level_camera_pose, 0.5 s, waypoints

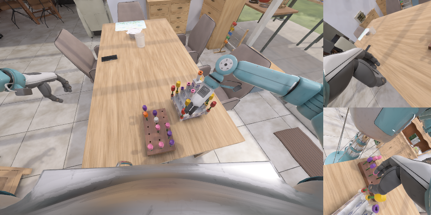R 156 444 274, -5 100 5, -77 0 -64, 39, tips 15 20 124, 21 74 125, 4 74 125. L -414 354 292, 0 100 0, -7 0 -100, 41, tips 15 -19 124, 21 -75 126, 4 -75 125. Base. Head -2 57. Camera 672, 0 84 54, 100 0 0
R539611319495600505423500436039t500500500i500500500m500500500 L397588323500600500493500400041t500500500i500500500m500500500 B500500500 E500500

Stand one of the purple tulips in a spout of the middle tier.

R511631297500600500423500436039m499500500 L397588323500600500493500400042i500499500m500499500
